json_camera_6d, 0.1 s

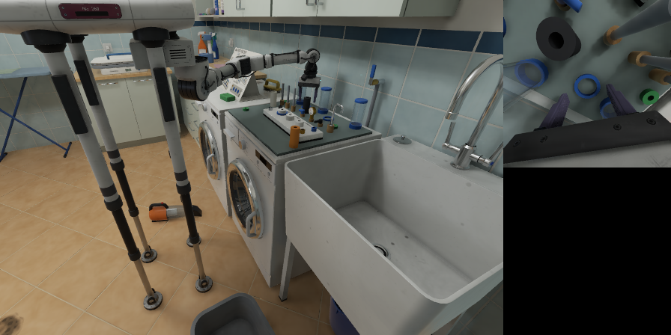R 310 -379 1343, 0 85 53, -94 -17 28, 70. Base. Camera 1307, -1 -85 -53
{"arm": {"position": [0.310, -0.379, 1.343], "rotation": [-0.329, 0.505, -0.798, -0.944, -0.172, 0.280], "gripper": 0.070}, "base": [0.000, 0.000, 0.000]}

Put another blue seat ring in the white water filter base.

{"arm": {"position": [0.310, -0.376, 1.345], "rotation": [-0.328, 0.505, -0.798, -0.945, -0.172, 0.280], "gripper": 0.070}, "base": [0.000, 0.000, 0.000]}
